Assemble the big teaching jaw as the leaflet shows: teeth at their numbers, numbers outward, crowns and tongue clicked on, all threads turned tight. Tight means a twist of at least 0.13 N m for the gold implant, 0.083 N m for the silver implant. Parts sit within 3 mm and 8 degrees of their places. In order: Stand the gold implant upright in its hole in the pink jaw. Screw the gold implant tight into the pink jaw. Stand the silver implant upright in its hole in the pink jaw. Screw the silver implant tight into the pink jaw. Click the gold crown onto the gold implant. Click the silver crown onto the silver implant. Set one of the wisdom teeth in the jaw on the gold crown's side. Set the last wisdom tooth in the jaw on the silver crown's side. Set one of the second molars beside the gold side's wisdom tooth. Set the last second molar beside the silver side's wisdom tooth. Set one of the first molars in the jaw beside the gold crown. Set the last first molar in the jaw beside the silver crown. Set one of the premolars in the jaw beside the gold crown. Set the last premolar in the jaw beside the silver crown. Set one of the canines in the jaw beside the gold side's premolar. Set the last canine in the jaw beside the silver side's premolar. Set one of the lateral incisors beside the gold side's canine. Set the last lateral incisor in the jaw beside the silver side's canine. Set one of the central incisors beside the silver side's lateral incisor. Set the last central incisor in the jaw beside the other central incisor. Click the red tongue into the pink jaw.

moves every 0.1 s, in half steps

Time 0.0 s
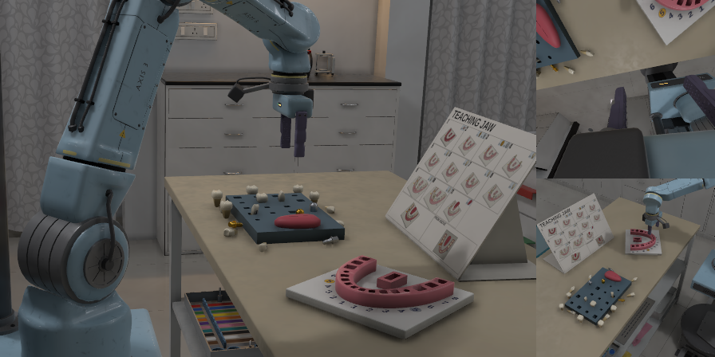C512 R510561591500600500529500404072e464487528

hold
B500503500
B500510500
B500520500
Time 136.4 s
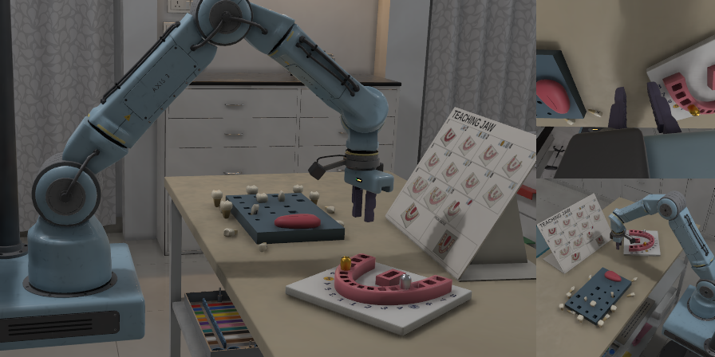C512 R547598617501600500551500414028e480503595

R481496608501514502500
R483496606501514502500
R481496608500512500500
R481498611500512500500
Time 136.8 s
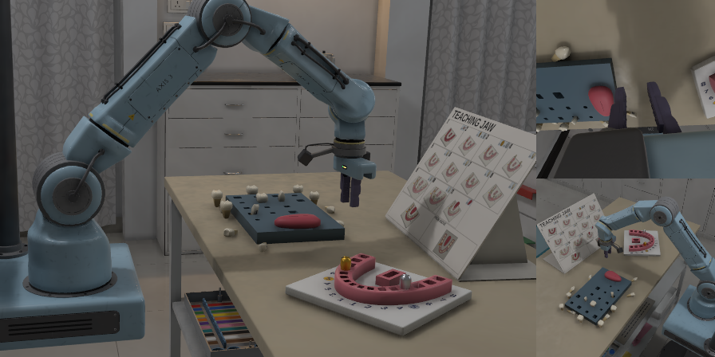C512 R542597640500600500542500409028e478505608

R480498609500514500500
R481498608500514500500
R481496608500514500500
R483498606501514502500
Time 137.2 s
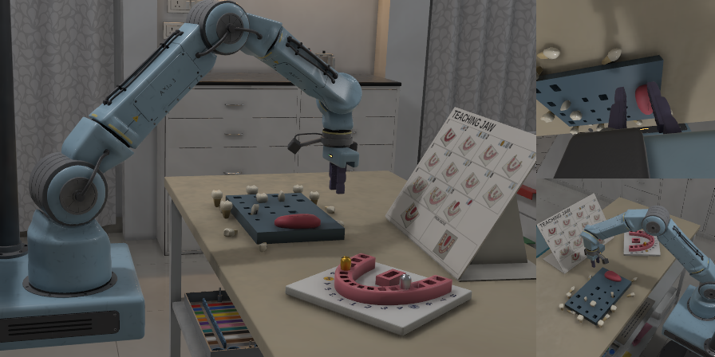C512 R538596664500600500531500405028e477510621

R483498606501514502500
R483496606500514500503
R481496605500514500500
R481498605500514500500
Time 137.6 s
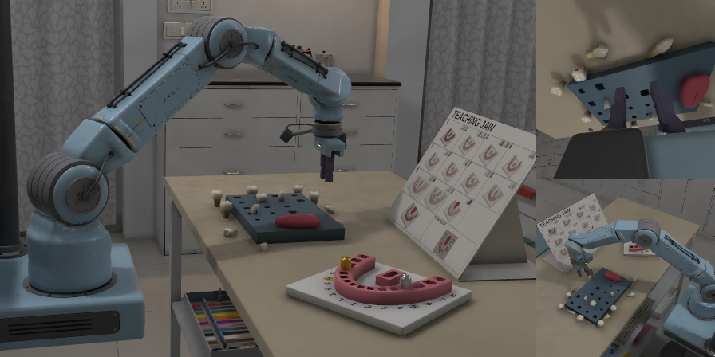C512 R534595687500600499521500402031e476517635

R480498609500514500500
R481500605502512499500
R484504592503512500500
R486510580501510502500
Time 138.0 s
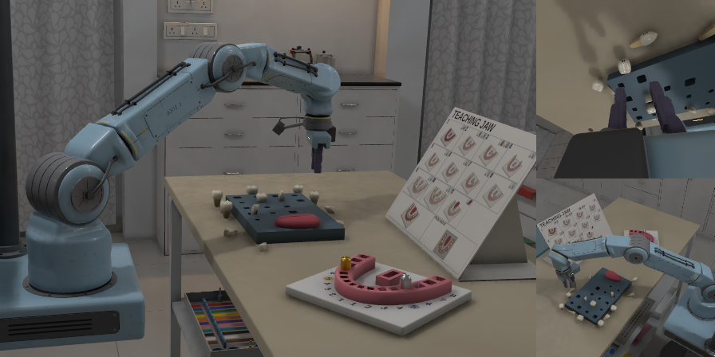C512 R530596708499600500511500401031e475531648

R491516560500508500500
R494518539
R497514518
R499514508
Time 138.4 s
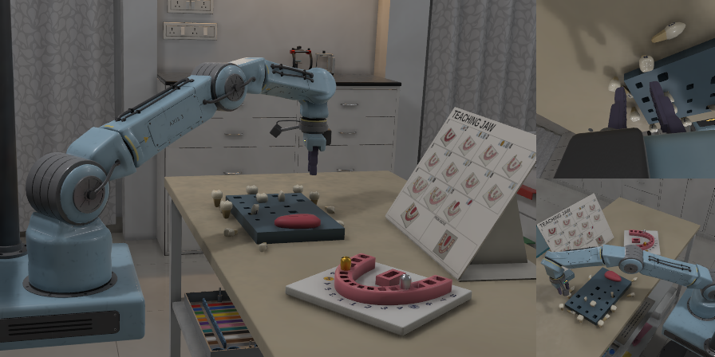C512 R528599716500600500508500400031e475541655

hold
hold
R502500499500502500500
hold
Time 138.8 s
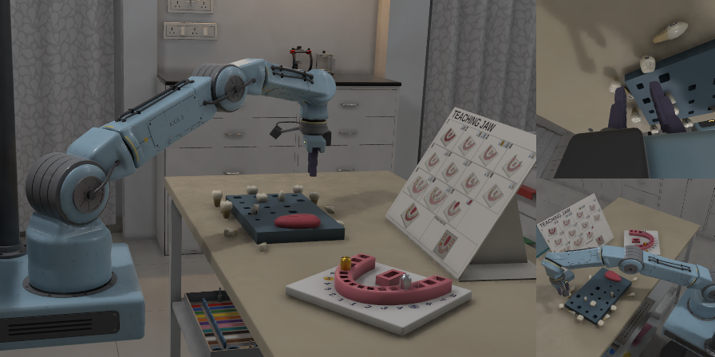C512 R528600716500600500508500400031e475542655

R500500500
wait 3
R502496499500498500500
R502490499
R503492500503498500500
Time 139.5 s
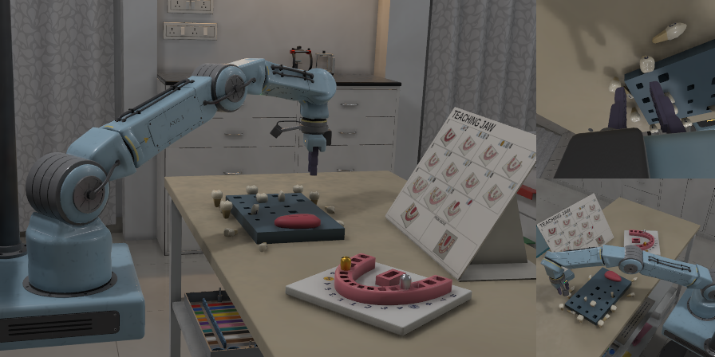C512 R529599716500600500508500400031e475542655

R503496500
R504500499500498500500
R503502500500498500500
R500508500500498500500
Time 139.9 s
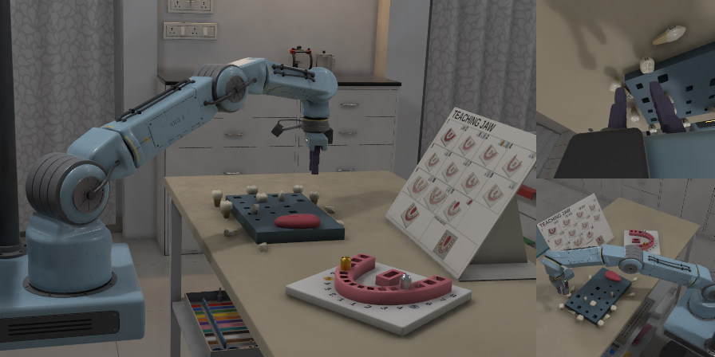C512 R529599716500600501510501400031e476542655

R500510500
hold
hold
hold
hold
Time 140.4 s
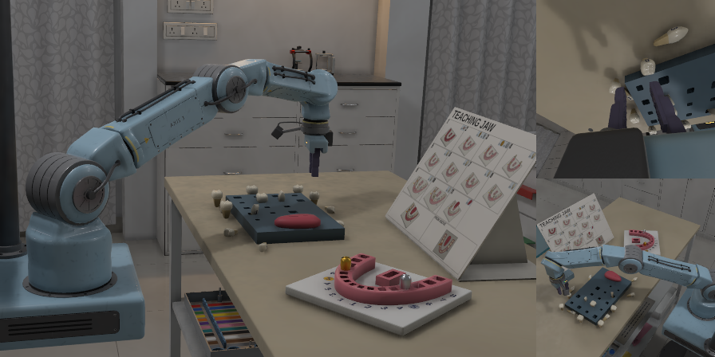C512 R529600716500600501510501401031e476542655

hold
R500496500
R500490500
hold
R500496500502502499500
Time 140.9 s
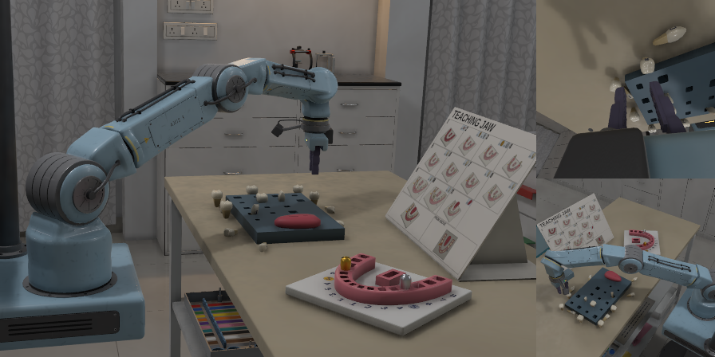C512 R529598716500600501510501401031e476542655

R500500500
R500502500
R501508502
R500510500
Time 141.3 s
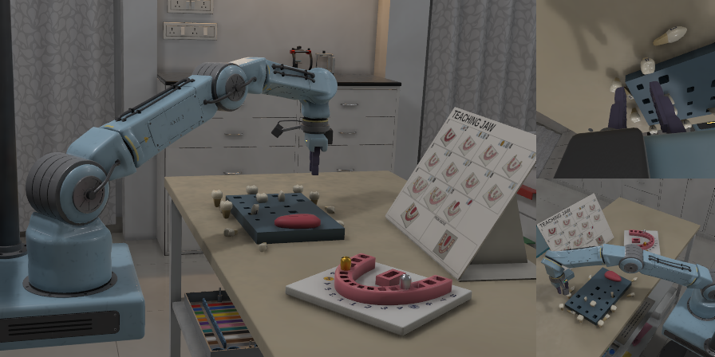C512 R529599716500600501510501400031e475542654

hold
hold
hold
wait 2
R502506496
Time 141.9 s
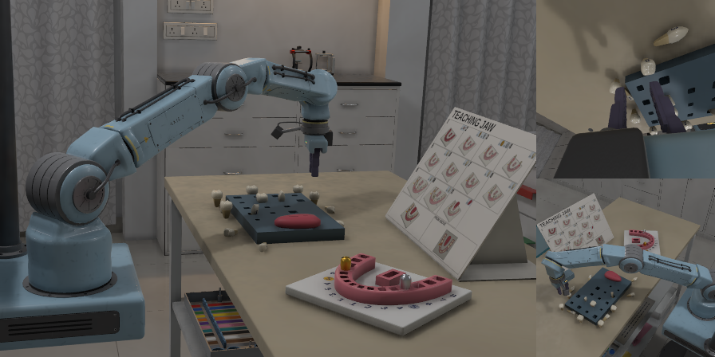C512 R529600716500600501510501400031e475541654

R502512490
R501520483
R502526477
R502530477
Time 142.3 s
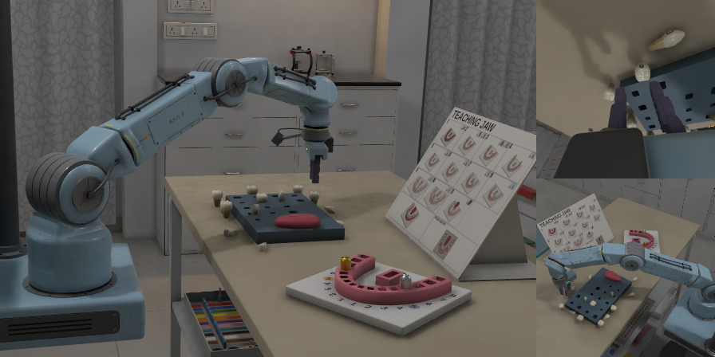C512 R530604713500600501510501400031e476538652

R501532483498500501500
R501532492
R500532497
R500524500
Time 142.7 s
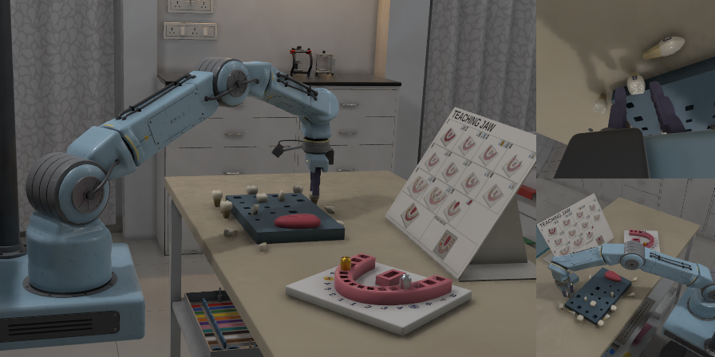C512 R530611710500600501510501400031e476539652

R500516500
R502506499
R500502497
R500500497
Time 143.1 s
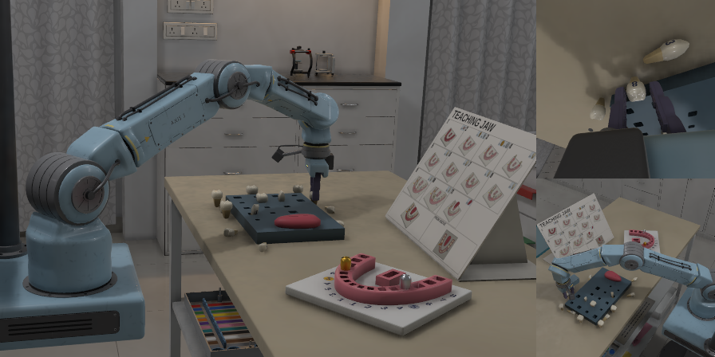C512 R530613710500600501510501400031e477540652

hold
hold
R500500500500500500490
hold
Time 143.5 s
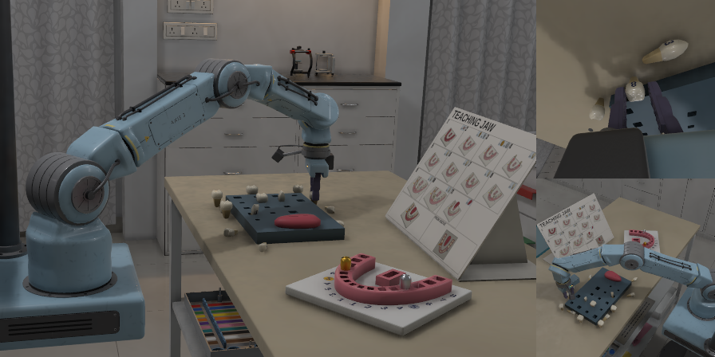C512 R530613710500600501510501400024e477539652

hold
R500500500500500500495
hold
hold
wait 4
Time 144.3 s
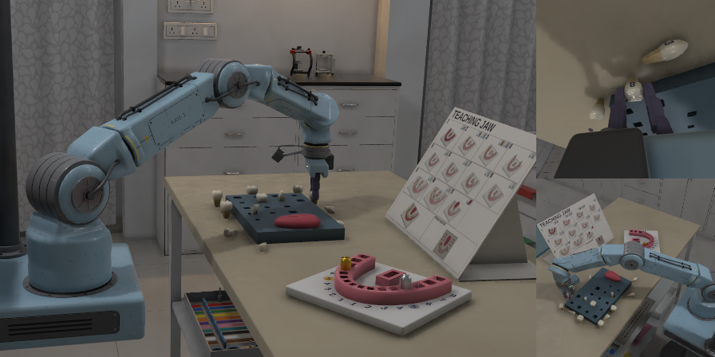C512 R530613710500600501510501400022e477539652

R500492500
R500484497
R501472492500496500500
R503464485500492500500
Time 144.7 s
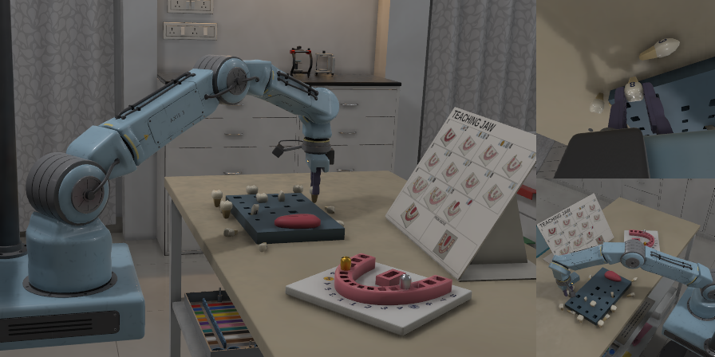C512 R530609709500600501512501401022e476537651

R504462465500480500500
R506468442500468500500
R511478414500456500500
R513488397499444498500
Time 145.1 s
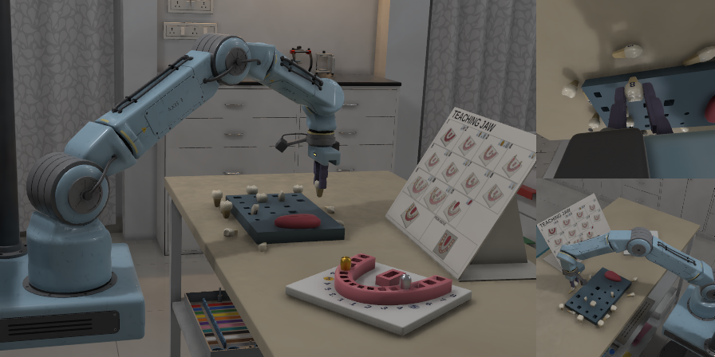C512 R532603694500600501538501408022e477526642

R515492388499438498500
R512492387500438500500
R514494386500440500500
R515494388499440498500
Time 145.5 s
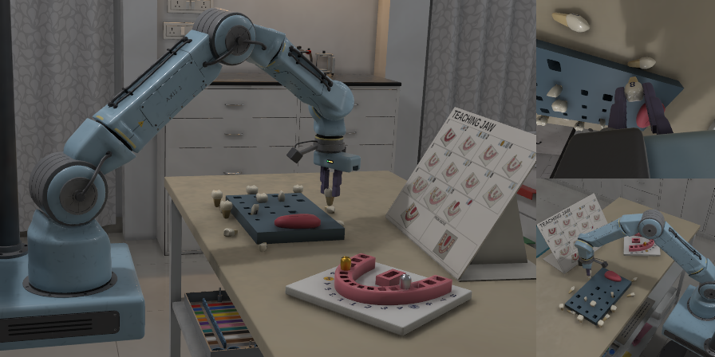C512 R535601669500600501576501435022e480514624

R515494388499438498500
R514494386499438498500
R515494385500438500500
R513496389500438500500
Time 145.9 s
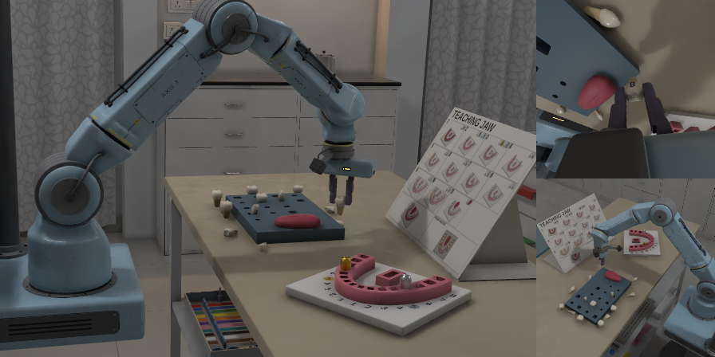C512 R539600645500600501597500477022e481507607

R514496386497438500500
R515494385499438498500
R516494389500438500500
R515494385500438500500
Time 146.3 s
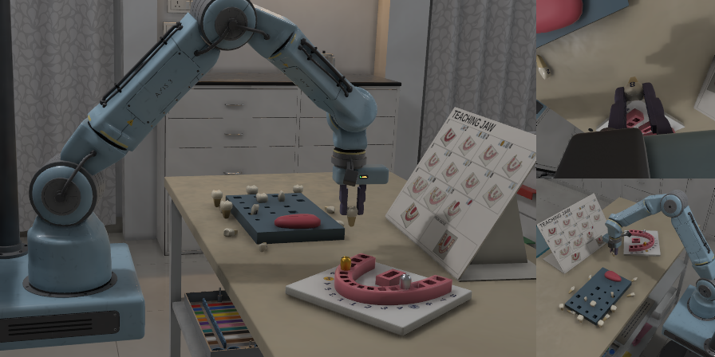C512 R542599620500600501597500524022e482504590

R513494389500440500500
R513496389500440500500e498500420
R513500392498440501500e498504423
R513502397498444501500
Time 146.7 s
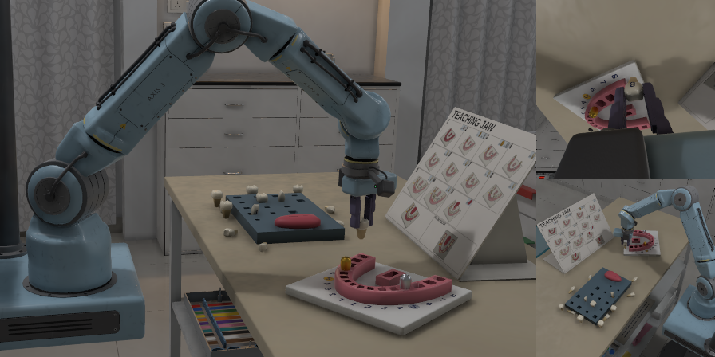C512 R545598596500600500577500564022e481504573

R511506423500456500500
R507512447500470500500
R504514471499482498500
R502510487
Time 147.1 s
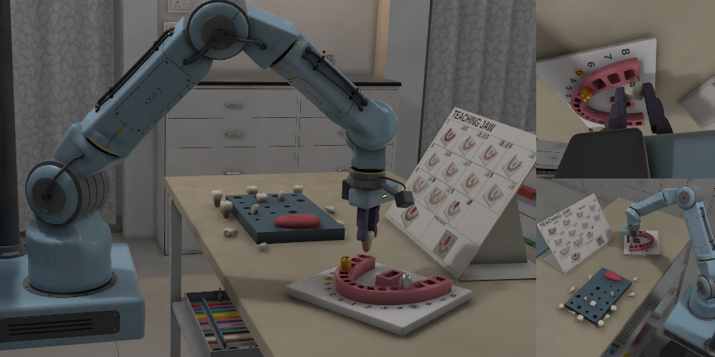C512 R547601586500600500562500578022e482505564

R500506497500498500500
hold
hold
hold
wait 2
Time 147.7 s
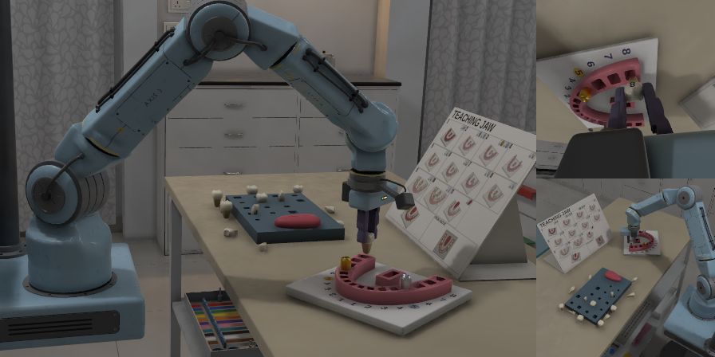C512 R547601586500600500562500579022e482506564

R497504500
R497508500500498500500
R496510498
R497510500500498500500
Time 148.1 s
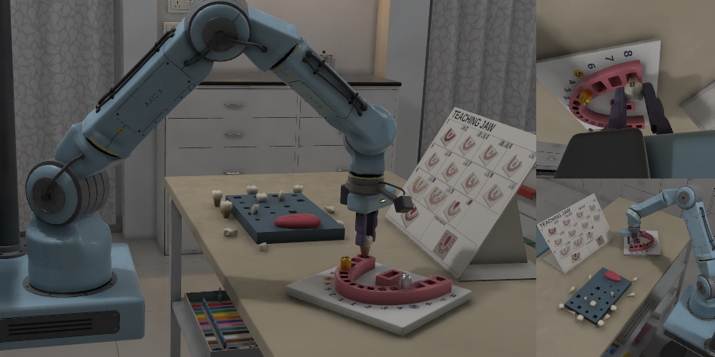C512 R546603585500600500561500579022e482506564

R497510500
R498512501
R500512500
R500510500
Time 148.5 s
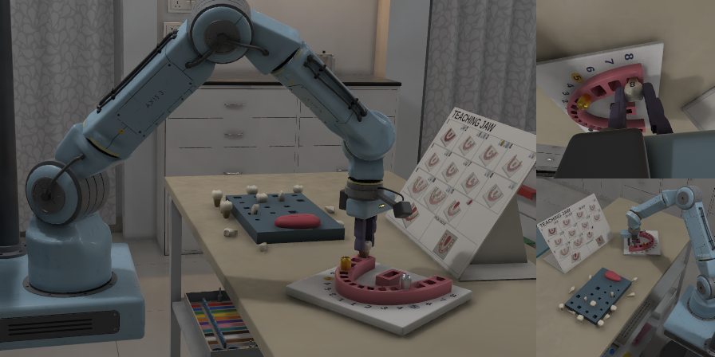C512 R546605586500600500561500579022e483507564

R500510500
R500510500
R500510500
R500508500
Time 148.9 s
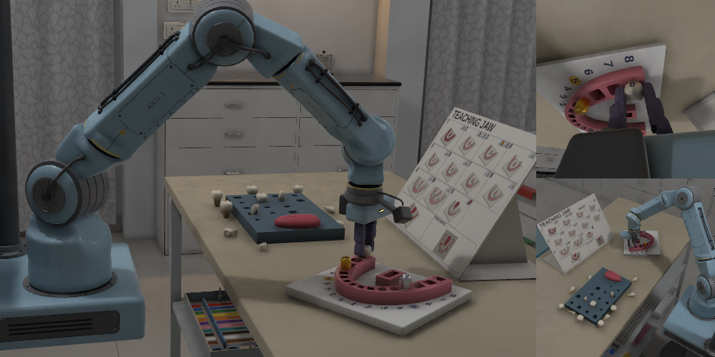C512 R546608586500600500561500579022e484508564

R500506500
hold
hold
hold
R500500500500500500510
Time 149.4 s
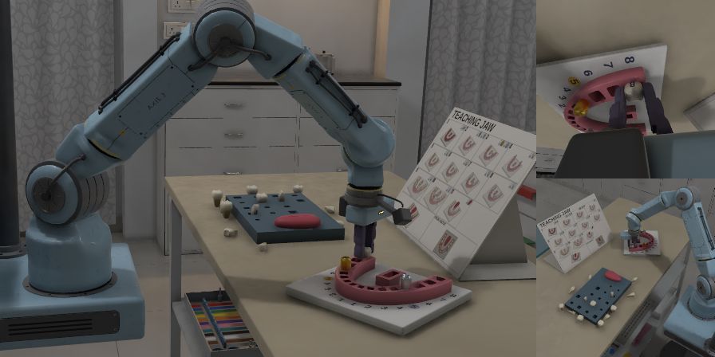C512 R546608585500600500561500579022e484508564

R499500498500500500507
hold
hold
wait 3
R500492500
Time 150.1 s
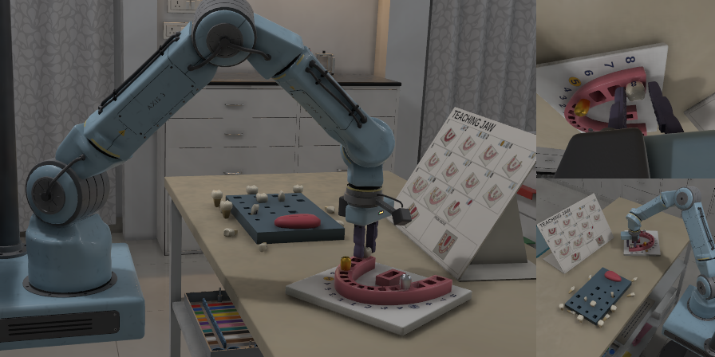C512 R546608585500600500561500579029e484508564

R500484500
R498472504
R496464511500504500500
R493462529500508500500
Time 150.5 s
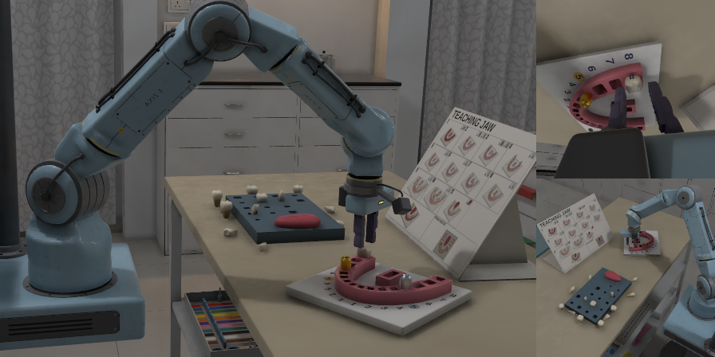C512 R545603586500600500562500579029e482505564

R492466549498514501500
R487476574498520501500
R482488594500526500500
R480496603500530500500
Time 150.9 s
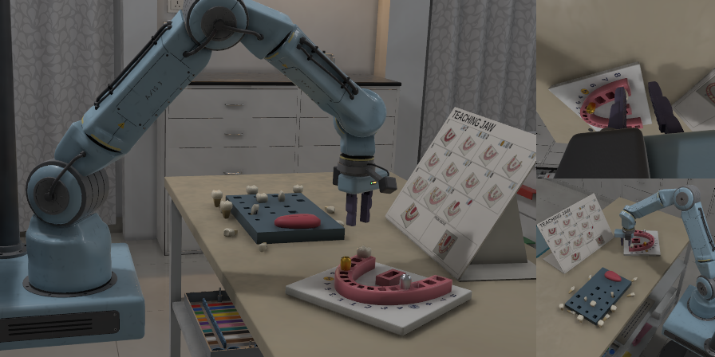C512 R542597601500600500572500569029e480502573

R478500610500532500500
R478500607500530500500
R480498609502530499500
R478498610502532499500
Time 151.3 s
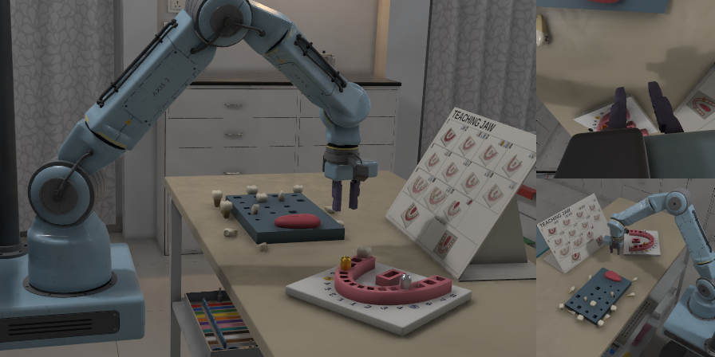C512 R537597625500600500587500550029e480502587

R478500610500532500500
R478500610500530500500
R480500609500530500500
R478498607500532500500
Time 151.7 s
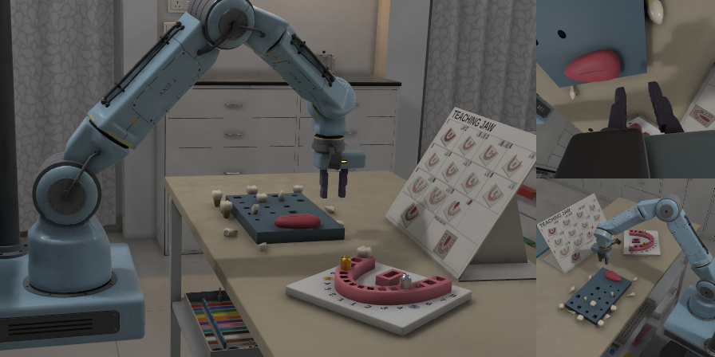C512 R533597649500600500596500528029e480505602

R478498610501532502500
R480500609500530500500
R478500607500530500500
R478500610500530500500
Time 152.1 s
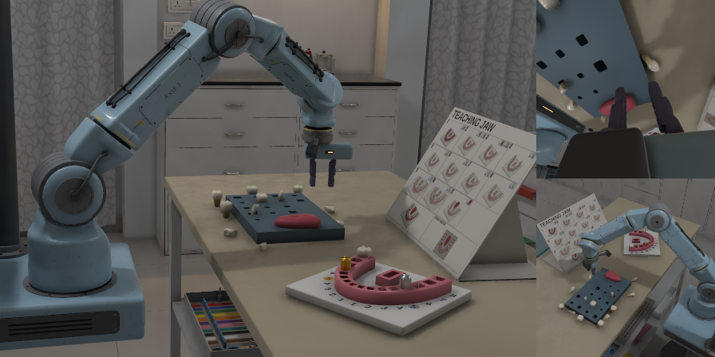C512 R528597673500600500600500504029e479510618

R478498607502530499500
R480500609502530499500
R478500607500530500503
R478500610500532500500
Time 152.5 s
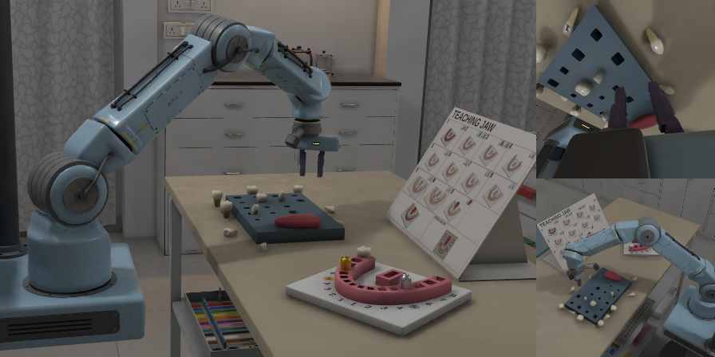C512 R523596697500600500598500481030e477519635

R478500607500530500500
R479504599500528500500
R483512585500524500500
R489516562502518499500
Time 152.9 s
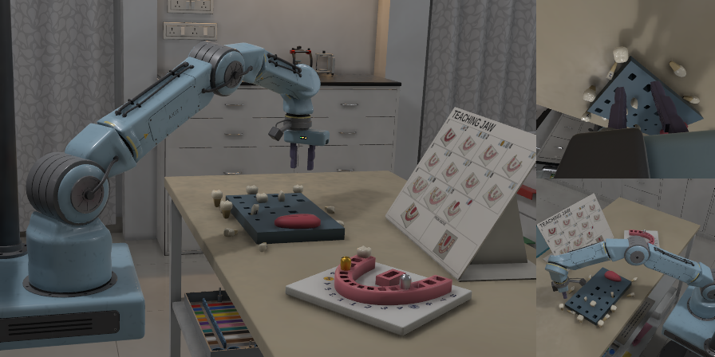C512 R518597718500600499592500460032e474533651

R494518542502512499500
R497516521500506500500
R498514507
R500508500
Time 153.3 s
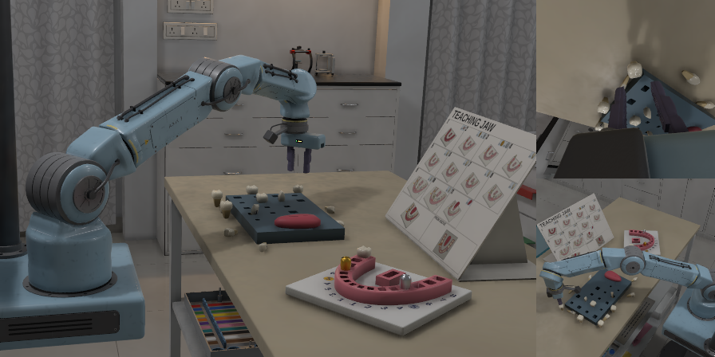C512 R517601724500600500589500455032e473540656

hold
hold
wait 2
R501506502
R501516502
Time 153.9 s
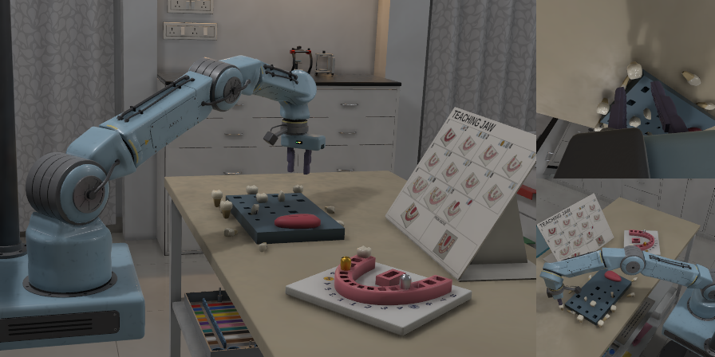C512 R517602724500600500589500455032e473541656

R500528500500502500500
R500534500
R500536500
R500534500
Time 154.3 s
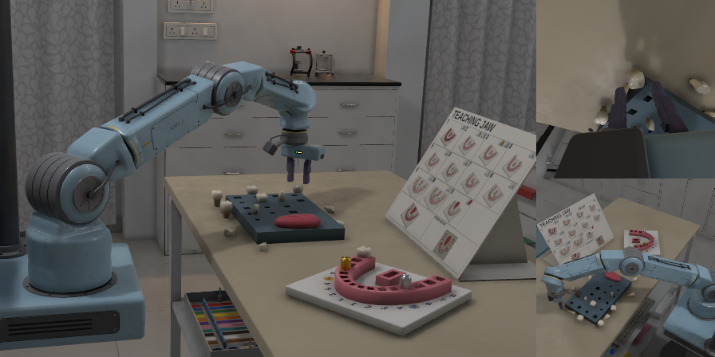C512 R517609724500600500589500454032e474543657

R502524499
R502514499
R502508499
hold
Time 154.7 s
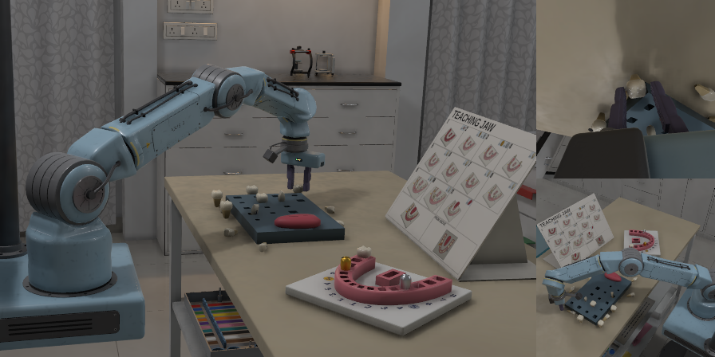C512 R517612724500600500589500454032e474544657

R502500499
R503500500500500500488
hold
R500500500
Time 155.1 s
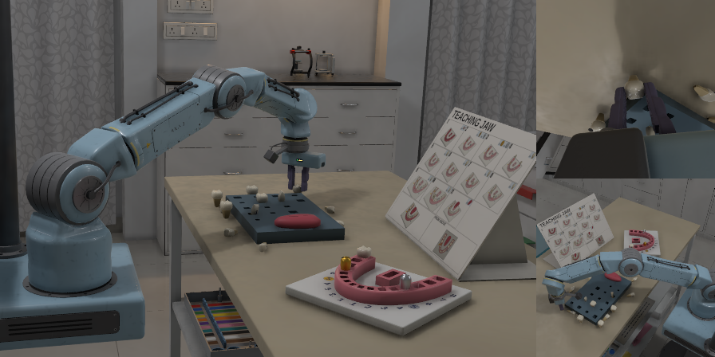C512 R518612724500600500589500454023e475544657

R499500498500500500494
R500500500
hold
hold
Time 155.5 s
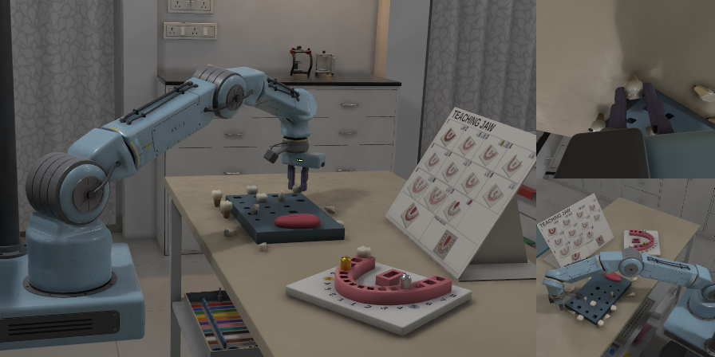C512 R518612724500600500589500454023e475544657

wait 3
R500492500
R500484500
R500470497502502499500
R504458492500506500500
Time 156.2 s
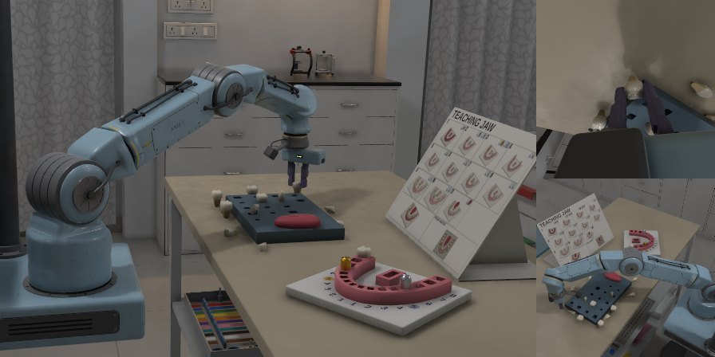C512 R518609723500600500589500454023e474542656

R507446478500512500500
R513446463500522500500
R521452441500534500500
R528466424500544500500
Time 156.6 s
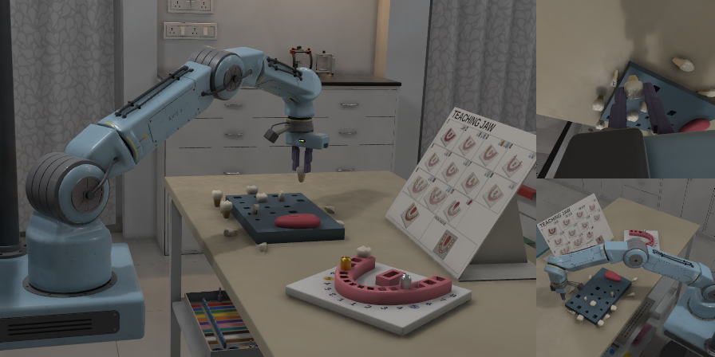C512 R521598716501600500580500440023e474532650

R535480408500554500500
R535490402500558500500
R537498398500562500500
R538500397500562500500e510460444
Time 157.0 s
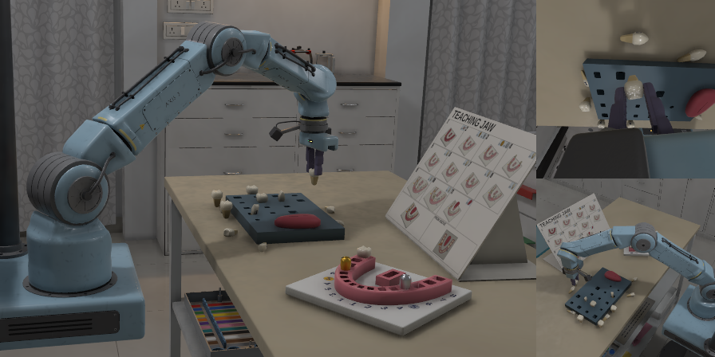C512 R528595695501600500547500412023e475519638

R537500398498560501500
R537500398500560503500
R537500398500562500500
R538500397500562500500
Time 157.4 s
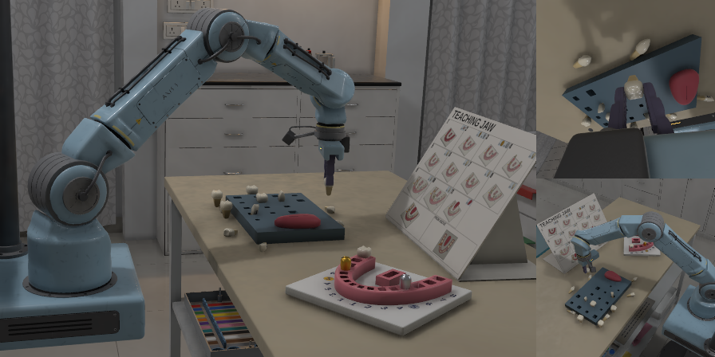C512 R537596672501600500502500400023e476513627

R538500400500560500500
R538502397500560500500
R539500394500562500500
R538500397500562500500
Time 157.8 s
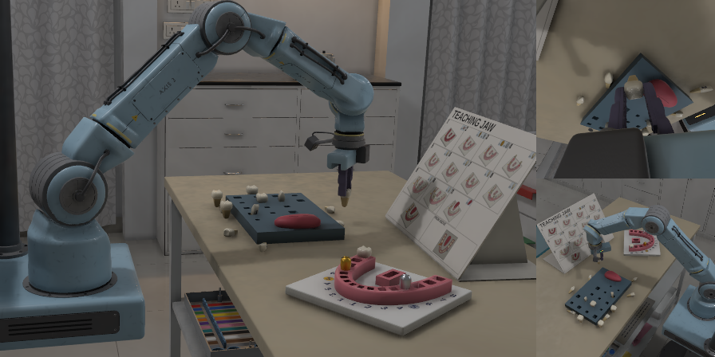C512 R545596650501600500457500410023e478510619

R537500398498560501500
R537500398500560500500
R540500395500562500500
R538500397500560500500
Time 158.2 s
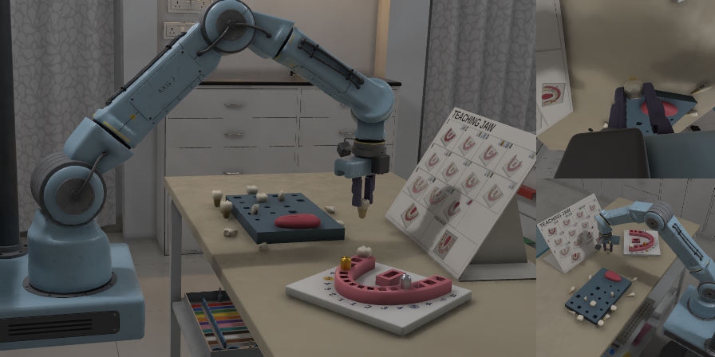C512 R554596628500600500421500439023e482510613

R538502397500562500500
R538500397500562500500
R538500397500560500500
R538502400500560500500
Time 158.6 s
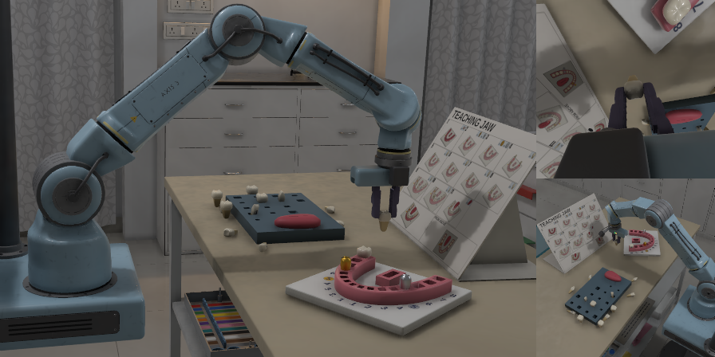C512 R562596605500600500402500481023e487513606

R539500394500562500500
R537502398500560500500
R537502398500560500500
R537502398500560500500
